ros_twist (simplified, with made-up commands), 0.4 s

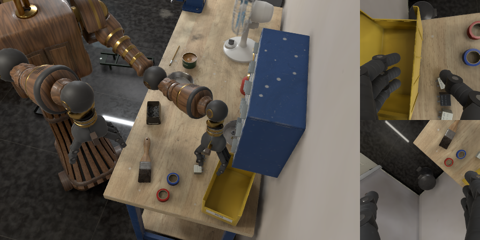R 680 11 436, 0 0 -100, 0 100 0, 126, tips 0 -75 145, 23 74 147, 0 74 147, -23 74 147. L 783 373 164, 35 -24 -91, -79 -59 -15, 60, tips 0 40 145, 23 -38 146, 0 -38 146, -23 -38 146. Camera 1220 -35 1253, -50 31 -81, 50 86 1

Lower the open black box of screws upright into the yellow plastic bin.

right_twist: {linear: {x: 0.000, y: 0.000, z: 0.000}, angular: {x: 0.00, y: 0.00, z: 0.00}}
right_gripper: {position: 0.126}
right_thumb: {thumb_x: 0.000, thumb_y: 0.000, thumb_z: 0.000}
right_index: {index_x: 0.000, index_y: 0.000, index_z: 0.000}
right_middle: {middle_x: 0.000, middle_y: 0.000, middle_z: 0.000}
right_ring: {ring_x: 0.000, ring_y: 0.000, ring_z: 0.000}
left_twist: {linear: {x: 0.013, y: 0.000, z: -0.001}, angular: {x: -0.08, y: 0.05, z: 0.07}}
left_gripper: {position: 0.060}
left_thumb: {thumb_x: 0.000, thumb_y: 0.000, thumb_z: 0.000}
left_index: {index_x: 0.000, index_y: 0.000, index_z: 0.000}
left_middle: {middle_x: 0.000, middle_y: 0.000, middle_z: 0.000}
left_ring: {ring_x: 0.000, ring_y: 0.000, ring_z: 0.000}
